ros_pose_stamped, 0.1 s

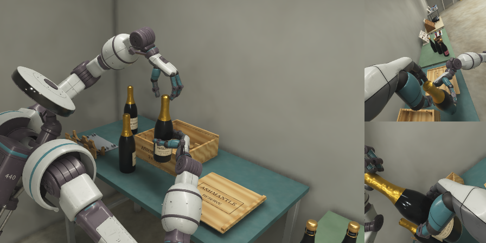R 600 -194 273, -8 100 1, 100 8 0, 79, tips 18 5 153, 28 104 154, 5 105 154. L 600 -190 469, 0 0 -100, -38 92 0, 46, tips 21 -25 153, 30 -91 155, 6 -91 154. Base. Camera -406 -1176 930, 69 61 -38, 67 -74 4
right_pose: {position: {x: 0.5997, y: -0.1941, z: 0.2729}, orientation: {x: -0.475, y: -0.518, z: -0.483, w: 0.522}}
right_gripper: {position: 0.0786}
right_thumb: {thumb_x: 0.0182, thumb_y: 0.0052, thumb_z: 0.1530}
right_index: {index_x: 0.0283, index_y: 0.1038, index_z: 0.1543}
right_middle: {middle_x: 0.0047, middle_y: 0.1045, middle_z: 0.1543}
left_pose: {position: {x: 0.6004, y: -0.1897, z: 0.4693}, orientation: {x: 0.195, y: -0.981, z: 0.001, w: 0.002}}
left_gripper: {position: 0.0459}
left_thumb: {thumb_x: 0.0214, thumb_y: -0.0248, thumb_z: 0.1530}
left_index: {index_x: 0.0302, index_y: -0.0915, index_z: 0.1548}
left_middle: {middle_x: 0.0063, middle_y: -0.0908, middle_z: 0.1539}
base: {forward: 0.0000, left: 0.0000, turn_left: 0.000}

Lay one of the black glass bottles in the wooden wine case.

right_pose: {position: {x: 0.5981, y: -0.1940, z: 0.2763}, orientation: {x: -0.475, y: -0.518, z: -0.483, w: 0.522}}
right_gripper: {position: 0.0634}
right_thumb: {thumb_x: 0.0276, thumb_y: 0.0333, thumb_z: 0.1518}
right_index: {index_x: 0.0297, index_y: 0.0876, index_z: 0.1529}
right_middle: {middle_x: 0.0057, middle_y: 0.0939, middle_z: 0.1525}
left_pose: {position: {x: 0.5989, y: -0.1896, z: 0.5090}, orientation: {x: 0.195, y: -0.981, z: 0.000, w: 0.001}}
left_gripper: {position: 0.0465}
left_thumb: {thumb_x: 0.0213, thumb_y: -0.0245, thumb_z: 0.1530}
left_index: {index_x: 0.0302, index_y: -0.0913, index_z: 0.1548}
left_middle: {middle_x: 0.0064, middle_y: -0.0905, middle_z: 0.1539}
base: {forward: 0.0001, left: 0.0001, turn_left: 0.000}
